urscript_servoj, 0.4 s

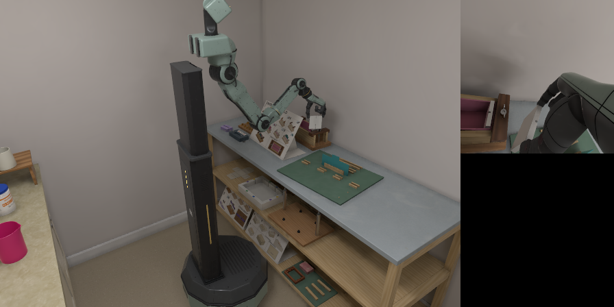R joints -10 29 97 -17 -90 32, 734 71 259, 6 8 -99, 90 -44 2, 49, tips 19 9 149, 19 101 150, 8 54 76, -14 51 67. Torso joints 792. Base. Camera -575 -1562 1080, 35 81 -47, 91 -42 -5
servoj([-0.1669, 0.4984, 1.6887, -0.2950, -1.5763, 0.5569])
rq_move(146)
set_thumb([0.019, 0.009, 0.149])
set_index([0.019, 0.101, 0.150])
set_middle([0.008, 0.054, 0.076])
set_ring([-0.014, 0.051, 0.067])
set_torso([0.792])
set_base([0.000, 0.000, 0.0000])

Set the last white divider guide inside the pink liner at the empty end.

servoj([-0.2635, 0.5640, 1.5822, -0.2637, -1.5249, 0.5320])
rq_move(180)
set_thumb([0.020, 0.026, 0.148])
set_index([0.021, 0.084, 0.149])
set_middle([0.008, 0.053, 0.077])
set_base([0.000, 0.000, 0.0002])
